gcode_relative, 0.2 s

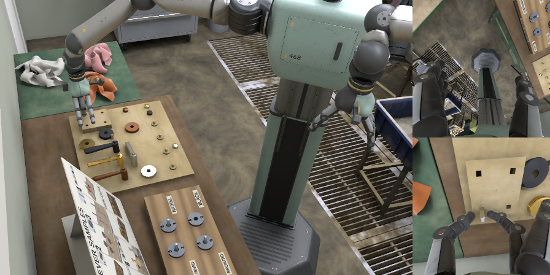R 187 -805 63, 5 4 -100, 77 63 6, 22, tips 0 -21 145, 23 102 130, 0 19 147, -23 101 131. L 394 116 428, 0 0 -100, 0 -100 0, 126, tips 0 76 145, 23 -74 147, 0 -74 147, -23 -74 147. Base. Camera 1307 -10 1160, -71 -18 -68, -31 95 6

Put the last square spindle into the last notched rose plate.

T1 G91 G1 X-0.1 Y0.5 Z-0.8 A0.2 B0.1 C0.0 S21.6
